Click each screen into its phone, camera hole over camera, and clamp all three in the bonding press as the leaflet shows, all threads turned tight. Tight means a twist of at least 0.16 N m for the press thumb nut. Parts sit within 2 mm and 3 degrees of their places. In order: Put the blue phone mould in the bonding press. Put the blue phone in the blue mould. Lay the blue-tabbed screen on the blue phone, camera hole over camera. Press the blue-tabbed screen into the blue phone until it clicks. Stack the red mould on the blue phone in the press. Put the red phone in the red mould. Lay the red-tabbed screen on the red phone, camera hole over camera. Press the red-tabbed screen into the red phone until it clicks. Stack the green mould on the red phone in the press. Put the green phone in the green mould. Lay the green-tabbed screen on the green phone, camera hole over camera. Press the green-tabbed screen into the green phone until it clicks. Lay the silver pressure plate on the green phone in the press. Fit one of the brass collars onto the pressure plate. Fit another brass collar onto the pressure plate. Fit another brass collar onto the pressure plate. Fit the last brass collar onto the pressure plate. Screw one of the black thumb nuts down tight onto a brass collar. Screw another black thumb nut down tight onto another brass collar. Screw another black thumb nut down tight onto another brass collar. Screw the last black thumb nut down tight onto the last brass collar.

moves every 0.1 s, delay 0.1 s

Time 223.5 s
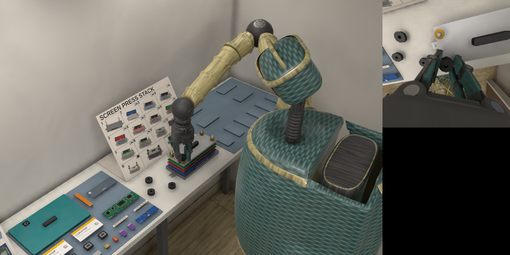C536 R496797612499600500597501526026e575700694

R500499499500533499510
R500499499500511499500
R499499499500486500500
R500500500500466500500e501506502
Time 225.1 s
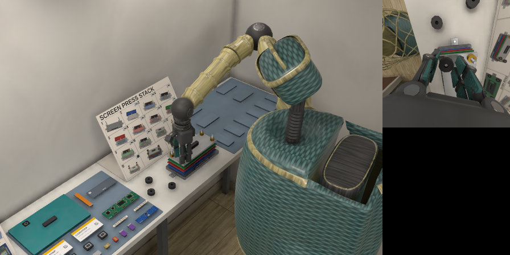C536 R496797612500600500439500579037e576705695

R500500499500450500500
R500500500500449500500
R500500500500449500500e500506501
R500500499500450500500
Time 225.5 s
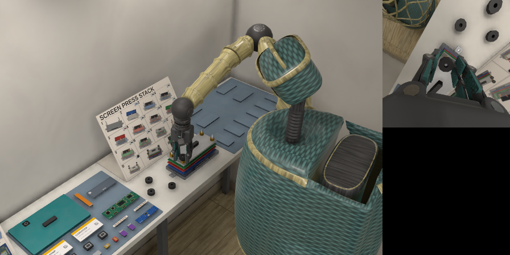C536 R495797612500600500401500514037e576707696

R500500499500450500500
R499499500500450500500e501503501
R500499500500450499500
R500500500500449499500e499506501
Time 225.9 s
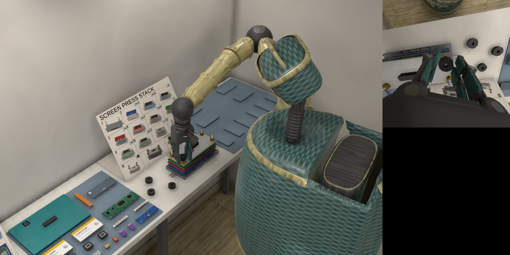C536 R495797612500600500413500451037e576708697

R500500499500449500500
R500500499499450500500
R500500499500450500500
R500500500500449500500e500505501
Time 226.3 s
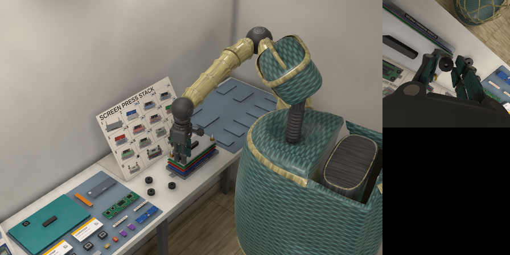C536 R495797612500600500471500404037e576710697

R500500500500455500500
R500500500500464500480
R500500499500477500500
R500500499500490500500
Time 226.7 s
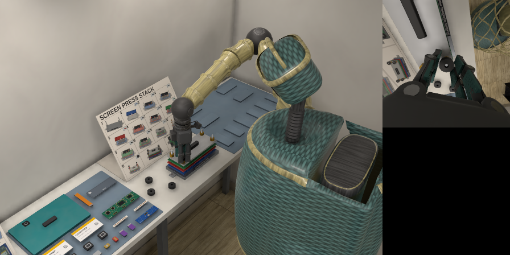C536 R496797612500600500531500405028e576711697

hold
hold
hold
R500500500500513500500
R500500500500526500500e500502500
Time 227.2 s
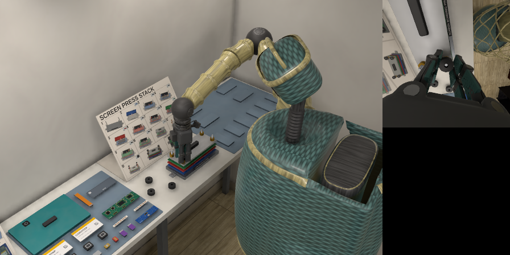C536 R496797612500600500536500407027e576711697

R500500500500538500500
R500500500500546500500
R500500500500550500500e499497498
R500500500500550500500
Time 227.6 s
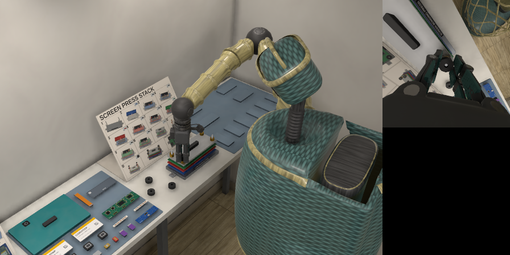C536 R496797612500600500483500401027e576710697

R500500500501550500500
R500500500501551500500e498498499
R500499500500551500500
R500499500500550500500
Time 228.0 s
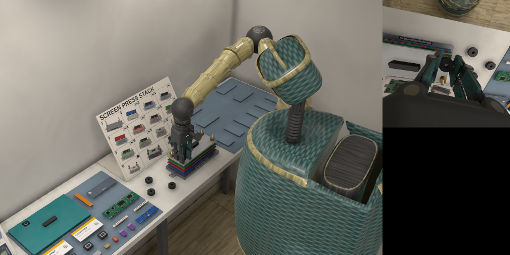C536 R496797612500600500420500440027e576709697

R500499500501550500500e498496498
R500499500501551500500
R500499500500551500500
R500499500501550500500e499496499
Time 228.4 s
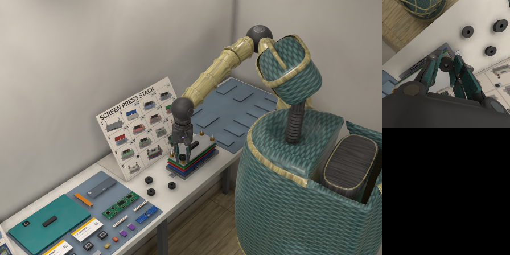C536 R496797612500600500402500522027e576707696

R500499500501550500500
R500499500500550500500
R500499500501550500500
R500499500501551500500e499496499
